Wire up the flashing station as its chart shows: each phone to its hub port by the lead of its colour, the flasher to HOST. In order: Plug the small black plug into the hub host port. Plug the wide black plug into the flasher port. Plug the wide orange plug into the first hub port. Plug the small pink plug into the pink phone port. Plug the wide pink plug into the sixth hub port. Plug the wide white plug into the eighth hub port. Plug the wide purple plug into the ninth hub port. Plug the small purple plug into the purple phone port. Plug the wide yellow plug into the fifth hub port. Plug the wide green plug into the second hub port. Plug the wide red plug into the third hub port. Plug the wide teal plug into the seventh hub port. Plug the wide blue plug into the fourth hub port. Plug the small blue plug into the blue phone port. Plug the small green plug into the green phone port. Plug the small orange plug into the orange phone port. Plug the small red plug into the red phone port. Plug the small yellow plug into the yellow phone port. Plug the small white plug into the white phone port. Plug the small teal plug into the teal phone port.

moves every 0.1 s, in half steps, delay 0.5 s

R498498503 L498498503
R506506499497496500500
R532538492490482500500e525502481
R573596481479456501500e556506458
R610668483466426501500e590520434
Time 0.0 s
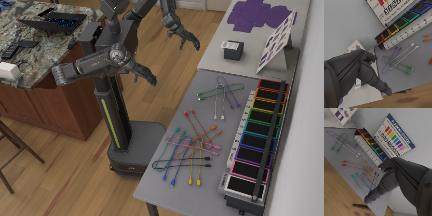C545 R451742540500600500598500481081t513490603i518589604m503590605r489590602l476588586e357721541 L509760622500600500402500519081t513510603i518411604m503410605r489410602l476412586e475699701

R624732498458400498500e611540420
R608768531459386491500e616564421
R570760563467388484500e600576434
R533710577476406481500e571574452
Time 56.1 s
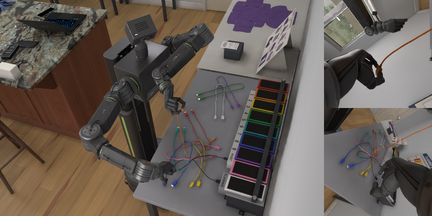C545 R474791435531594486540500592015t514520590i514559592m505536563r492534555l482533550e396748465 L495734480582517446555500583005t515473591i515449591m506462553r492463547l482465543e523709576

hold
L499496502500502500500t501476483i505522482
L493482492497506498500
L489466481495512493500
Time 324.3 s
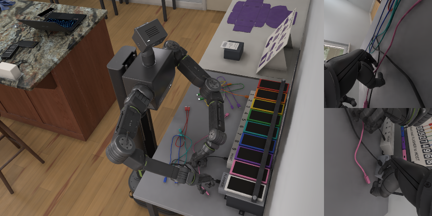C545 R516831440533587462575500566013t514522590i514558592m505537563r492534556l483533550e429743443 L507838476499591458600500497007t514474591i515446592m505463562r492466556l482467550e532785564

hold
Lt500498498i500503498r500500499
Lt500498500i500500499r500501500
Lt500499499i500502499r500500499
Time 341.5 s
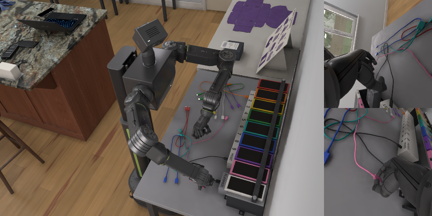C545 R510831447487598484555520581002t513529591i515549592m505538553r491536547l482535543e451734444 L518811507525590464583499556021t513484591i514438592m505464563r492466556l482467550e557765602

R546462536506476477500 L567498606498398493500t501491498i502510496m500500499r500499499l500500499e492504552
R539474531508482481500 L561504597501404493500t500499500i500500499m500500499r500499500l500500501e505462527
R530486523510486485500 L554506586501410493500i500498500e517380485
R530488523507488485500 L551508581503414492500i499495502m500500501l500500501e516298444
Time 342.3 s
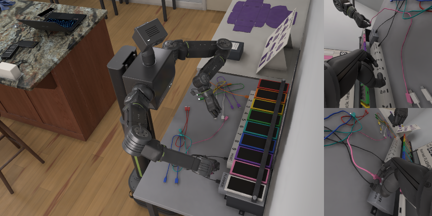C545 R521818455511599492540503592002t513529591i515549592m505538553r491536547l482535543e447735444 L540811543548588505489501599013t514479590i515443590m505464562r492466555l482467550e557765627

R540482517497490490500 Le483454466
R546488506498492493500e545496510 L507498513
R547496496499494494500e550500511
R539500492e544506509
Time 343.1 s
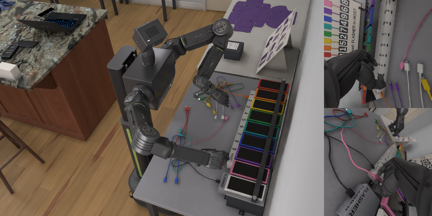C545 R535814461523597494526500597002t513529591i515549592m505538553r491536547l482535543e457735446 L550812559542585532439501579015t514480591i514441591m505464563r492467556l482467550e553726611

hold
R504498498498502503500
R511498496497504508500
R512498494497504508500
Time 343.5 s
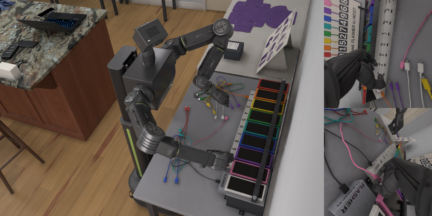C545 R539814460524597494525500597002t513529591i515549592m505538553r491536547l482535543e460735446 L551812559542585532438500579015t514480591i514441591m505464563r492467556l482467550e553725610

R508498496
R504498498
R501500498
R501500496500502503500
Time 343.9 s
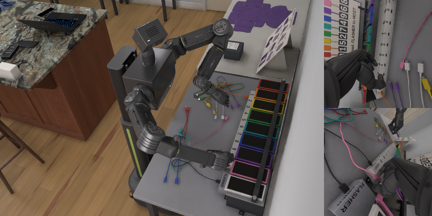C545 R539814460523597493526501596002t513529591i515549592m505538553r491536547l482535543e461735447 L551812559542585532438500579015t514480591i514441591m505464563r492467556l482467550e553725610

R502502494501504506500
R502502494500508510500
R502500497499512514500t505524483i506476479
R504496501491514521500
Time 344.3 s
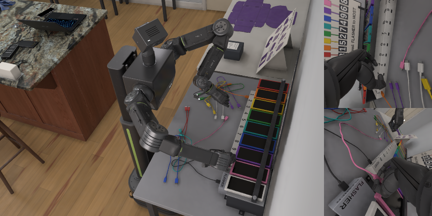C545 R540814459520598492527502596002t513529591i515549592m505538553r491536547l482535543e463735447 L551812559542585532438500579015t514480591i514441591m505464563r492467556l482467550e553726610

R506492502485516526500
R509490502486510522500
R510492500491502511500
R510496497508496499500
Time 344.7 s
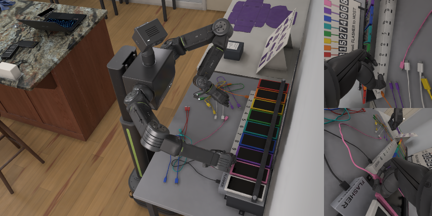C545 R540815458515598492530503595002t513529590i515549592m505538553r491536547l482535543e465734448 L551812560542585532438500579015t514480591i514441591m505464563r492467556l482467550e553726610

R508502493525494491500
R508504493530502488500
R508504493523510490500
R509498495504510498500
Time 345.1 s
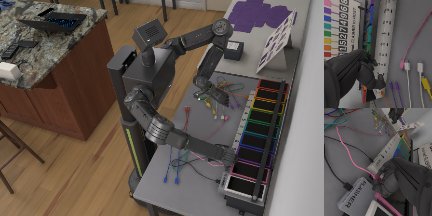C545 R541814459503599485535513593002t514529591i516549592m505538553r491536547l482535543e471730452 L551812560542585532438500579015t514480591i514441591m505464563r492467556l482467550e553726610

R509494495486502504500
R509496495486500504500
R509500495497502500500
R508502493
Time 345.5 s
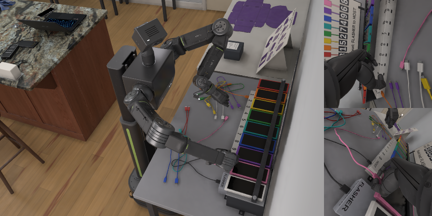C545 R542814459508600498535499594002t517529591i515549592m505538553r491536547l482535543e469735450 L550812560542585532438500579015t514480591i514441591m505464563r492467556l482467550e553726610

Rt499523483i506476478
hold
hold
R505502494496492502500
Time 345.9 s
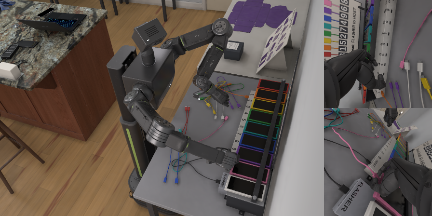C545 R542814459506600493536504593002t519529591i515549592m505538553r491536547l482535543e471734451 L551812560542585532438500579015t514480591i514441591m505464563r492467556l482467550e553726610

R505504491489482504500
R505502491484484508500
R506500492481490508500
R506498492485496506500t498522483
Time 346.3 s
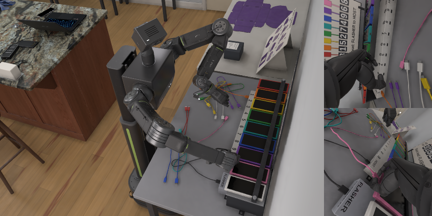C545 R542814459506600495537503593002t519529590i515549592m505538553r491536547l482535543e471734450 L550812560542585532438501579015t514480591i514441591m505464563r492467556l482467550e553726610

R506500492493498502500
R505504491519500492500t500523482i506476481
R506506489539500482500e497534488
R507506488536500483500e505526494
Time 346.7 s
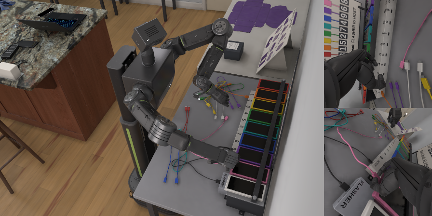C545 R542814458503599488529510595002t519530590i515550592m505538553r491536547l482535543e474733452 L551812560542585532438500579015t514480591i514441591m505464563r492467556l482467550e553726610

Re510510503
R506500492504502495500
R505494494494502501500i506475479
hold
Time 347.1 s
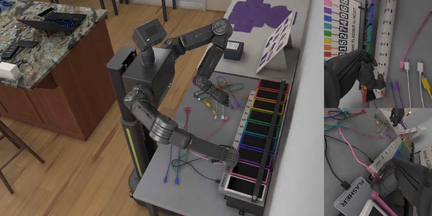C545 R542814458506600495528503596001t519530590i515550592m505538553r491536547l482535543e473734452 L550812560542585532438501579015t514480591i514441591m505464563r492467556l482467550e553726610

hold
hold
hold
R504496495t499513492i503485491
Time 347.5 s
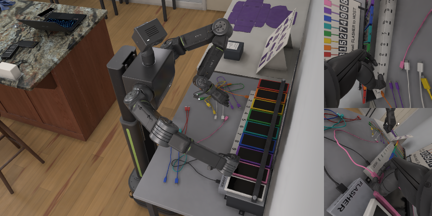C545 R543815458510599502528495596001t519530590i515550592m505538553r491536547l482535543e474735452 L551812560542585532438500579015t514480591i514441591m505464563r492467556l482467550e553726610

R502496497t500499500i500499500
R500498500500500500500i500501500
R498500503t500498500i501502500
R487502507499506502500t500498500i500502500
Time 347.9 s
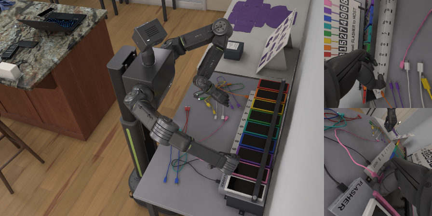C545 R543815458509600501529497596001t520530590i515550593m505538553r491536547l482535543e475734453 L551812560542585532438500579015t514480591i514441591m505464563r492467556l482467550e553726610

R476502514496514502500t500497500i500502500
R467500520495520503500t498493500i499507499m500499504r500500501l500500501
R466500521495522503500t496494500i499505499m500500505r500498505l501498503
R475500516t496496500i499503499m500500505r500499504l500498504
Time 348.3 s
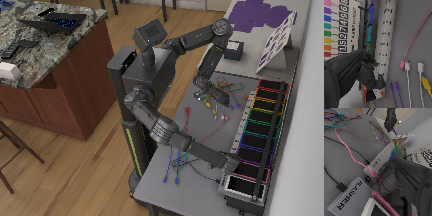C545 R543814458509600501529497596003t520529590i515552593m505538553r491536547l482535543e474733453 L551812559542585532438500579015t514480591i514441591m505464563r492467556l482467550e553726610

Rt497499500m500500505l500499502
Rt498500500m500499504r500500502l500500501
Ri500499500m500499504l501500501
hold
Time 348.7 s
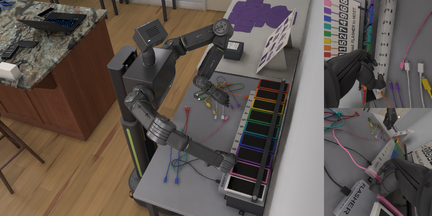C545 R539815460508600497537500593011t518523590i515557592m505537556r491535549l482534544e470729452 L551812559542585532438500579015t514480591i514441591m505464563r492467556l482467550e553726610

Rr500500502l500500501
Rt500505500i501495500r500499503l500500503
hold
R499498502i501495500
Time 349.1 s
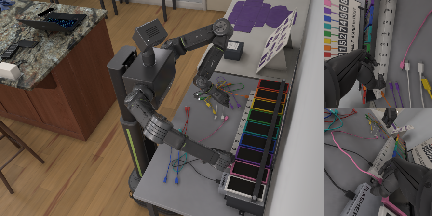C545 R537815461507600497541500591012t515522590i514557592m505536561r491534552l482533547e468728452 L551812559542585532438500579015t514480591i514441591m505464563r492467556l482467550e553726610

Ri501495500
Ri500495500
Rt500501500i500495500
Rt500502500i500495500
Rt500503500i501495499
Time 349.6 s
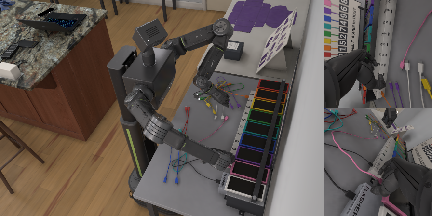C545 R537815461507600497540500591006t515526590i515553592m505536562r492533555l482533550e468728452 L551812559542585532438500579015t514480591i514441591m505464563r492467556l482467550e553726610

Rt500504500i501496499
Rt500504500
R499496502t500500499i500499500
R502494501t500504498i500495498m500500499r500501499l500500499
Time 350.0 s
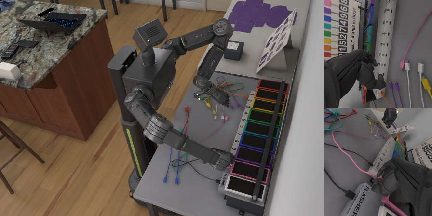C545 R537815461507600497540500591001t515528590i515547592m505536562r492533556l482533550e468728452 L551812559542585532438500579015t514480591i514441591m505464563r492467556l482467550e553726610

R504494501i501495497m500500498r500501498l500500498
R507494501i501495497
R508496499t500506497i501494496m500500498r500500498l501500498
R512496497m500500498r500500498
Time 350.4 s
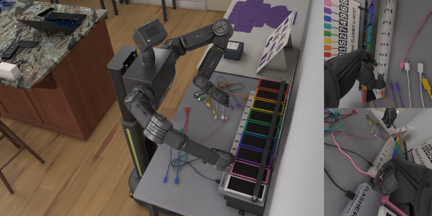C545 R537815461507600497540500591000t515531591i516544592m505536562r492533556l482533550e468728452 L551812559542585532438500579015t514480591i514441591m505464563r492467556l482467550e553726610

R514496496t500507497i502493496m500500498r500500498l500501498
R517500495
Rt499508496i501492495m500501498r500501498
R511500499t497510495
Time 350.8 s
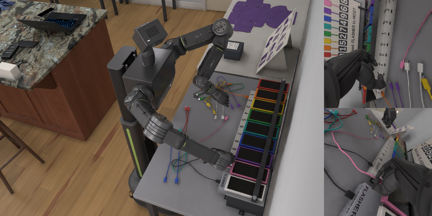C545 R538814461507600497540500591000t516530590i516544592m506536561r492534554l482533549e469728452 L550812559542585532438500579015t514480591i514441591m505464563r492467556l482467550e553726610

Rt497510495i498491494l501500499
R510496497t499511495i501489493m500500499r500500499
hold
R509498495t500512494i503488492m500500499r500500499l500500499
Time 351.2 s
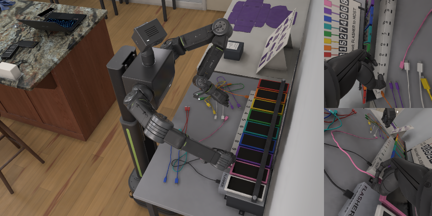C545 R539814460507600497540500591000t519530591i521543592m506536559r492534552l482534547e470729452 L550812559542585532438500579015t514480591i514441591m505464563r492467556l482467550e553726610

Rt499512493i502487491m500500499
Rt499513492m500500498r500501499
Ri503487490m500500499 L503502500500498500500t500499500
R504498498t498508495i501493494m500500501r500500501l500500501 L505516497500490500500i500501500e496496466
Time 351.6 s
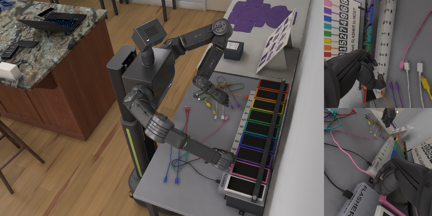C545 R539814461507600497540500592000t517531591i516544592m506537557r492535550l482534546e471729452 L550812560542585532438501579015t514480591i514441591m505464563r492467556l482467550e553726610

R499498502t497497499i499505498m500500505r500498503l500499503 L511536493501478498500e492496430
R498498503500500500500t497490500i498514499m500499506r500499503 L517566485504462498500e485508386
R495494503t497488501i497515500m500500505 L521584483504450498500e480530370
R487482507t496487502i497514501m500500503r500500502l500500501 L518580484502450497500e482540387
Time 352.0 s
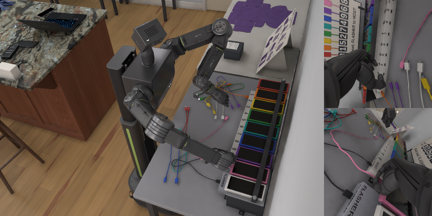C545 R539815460507600497540500592000t517531591i516544592m506537555r492535549l482534545e471729452 L550812560542585532438500579015t514480591i514441591m505464563r492467556l482467550e553726610

R474468513t498494500i499505500l500500501 L514564488501460496500e486542418
R458458515500500497500t500499500i500501500r500500502l500500501 L507538495500476497500e491530453
R446454514498500496500i500498500r500500502l501500501
R451464507498500496500l501500501 L499504502500496500500
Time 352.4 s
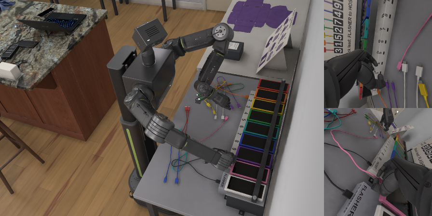C545 R539814460507600497540500592009t515524590i515555591m506536561r492534552l482533548e470728452 L553821558536584541425499566014t514480591i514442591m505464563r492467556l482467550e552727595

R460478502498500496500
R457484494497500495500l500500501
R440480489495500491500
R411466484492500484500
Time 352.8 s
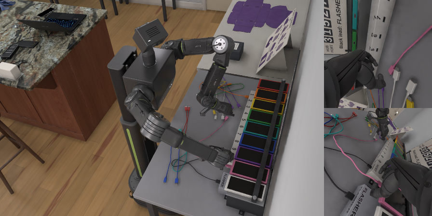C545 R534809462508600496540500592017t514519591i514560591m506537562r492534554l482533549e463723452 L555829556529583548414500552014t514480591i514442591m505464563r492467556l482467550e550732585

R386456479492500478500
R372458478489500476500
R375466481490498477500
R399486486492498481500
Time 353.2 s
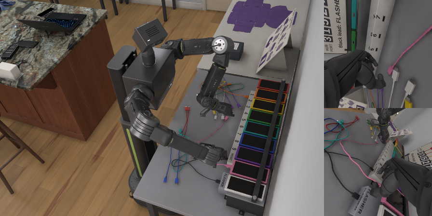C545 R526805461512599494541500591016t514519591i514559592m506537562r492534555l482533550e453720450 L555829556528583548414500551014t514480591i514442591m505464563r492467556l482467550e550732585

R429504493494498488500
R458510498
R480508500498500499500
hold
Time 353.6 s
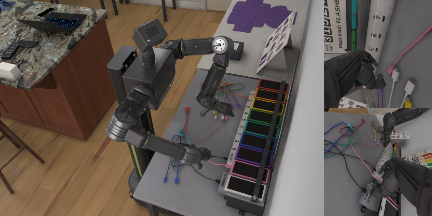C545 R507799456526596488541500591016t514519591i514559592m506537562r492534555l482533550e426718451 L554829556529583548414500551014t514480591i514442591m505464563r492467556l482467550e550732585

hold
hold
hold
hold
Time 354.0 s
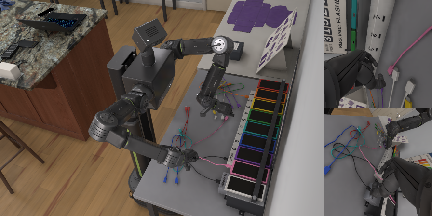C545 R498799455532594486540500592016t514519591i514559592m506537562r492534555l482533550e416720453 L555829556528583548414500551014t514480591i514442591m505464563r492467556l482467550e550732585

L509512517495500503500
L517524534488500506500
L524532547483500509500
L524536550483500509500
L516538538487500507500e524532554
L505536522e517538531
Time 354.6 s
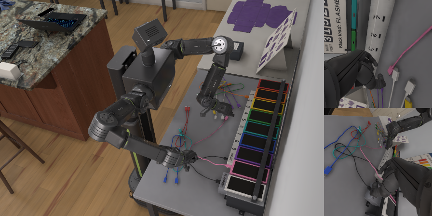C545 R498800455531594487540500591016t514519591i514559592m506537562r492534555l482533550e416720453 L555829556529583548414500551014t514480591i514442591m505464563r492467556l482467550e550733585

L493526512e510532513
L485514509
L480504512
L479500514
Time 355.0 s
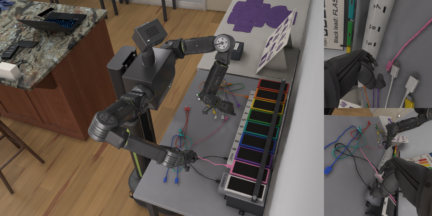C545 R498799455531594487540500591016t514519591i514559592m506537562r492534555l482533550e416720453 L559835563524588540414500551014t514480591i514442591m505464563r492467556l482467550e554736595

L479500514
L480498512
L492488507
L504478498503500500500
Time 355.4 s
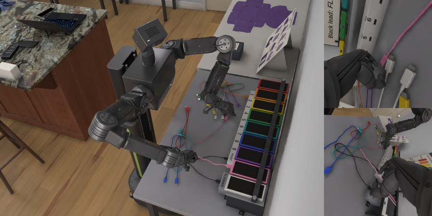C545 R498800455531594487540500591016t514519591i514559592m506537562r492534555l482533550e416720453 L558839565523589539414500551014t514480591i514442591m505464563r492467556l482467550e556740597

L508470473508502496500
L506468451513502493500e481478450
L495472442516500490500e473478425
L490476449515498491500e465478419
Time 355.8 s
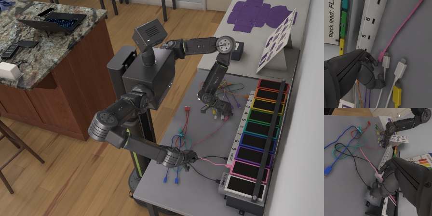C545 R498800455531594487540500591016t514519591i514559592m506537562r492534555l482533550e416720453 L554839566524589538414501551014t514479591i514442591m505464563r492467556l482467550e556740597

L489484469511498493500e471482439
L493492487
hold
hold
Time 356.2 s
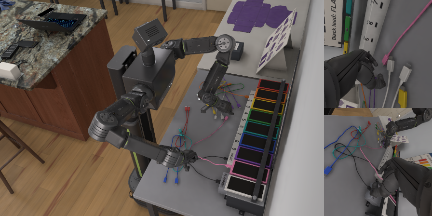C545 R498799455531594486540500591016t514519591i514559592m506537562r492534555l482533550e416720454 L556835562526587543415500552014t514479591i514442591m505464563r492467556l482467550e553737591

hold
hold
hold
hold
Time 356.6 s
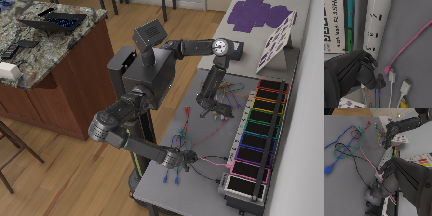C545 R498800455531594487540500591016t514519591i514559592m506537562r492534555l482533550e416720454 L554832556529583548414500551014t514479591i514442591m505464563r492467556l482467550e550735583

L506508515
L515516527
L520522536
L519524538
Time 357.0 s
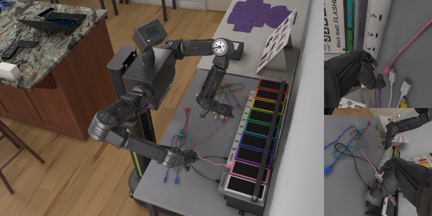C545 R498800455531594487540500591016t514519591i514559592m506537562r492534555l482533550e416720454 L554832556529583548414500551014t514479591i514442591m505464563r492467556l482467550e550735583

L513528528
L504530514
L494524495
L485514480
